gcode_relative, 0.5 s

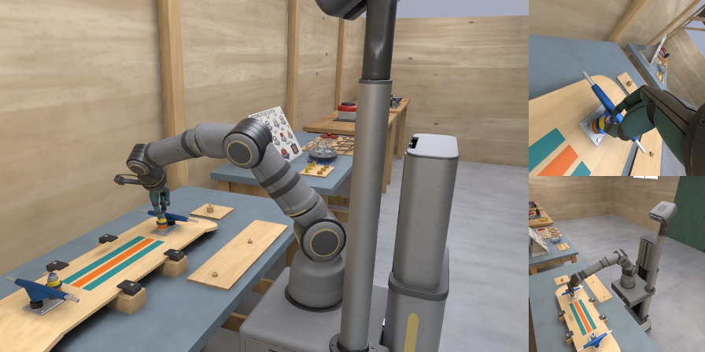R 543 -58 111, 0 0 -100, 18 -98 0, 8, tips 12 25 104, 14 53 106, 6 38 52. Base. Camera -159 841 559, 37 -88 -29, -92 -39 1

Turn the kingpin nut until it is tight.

G91 G1 X-0.4 Y0.4 Z-0.3 A0.1 B0.2 C51.4 S13.6
M100 (thumb) 0.0 -2.5 0.1
M100 (index) -1.3 3.7 -1.0
M100 (middle) 0.0 -1.0 8.8
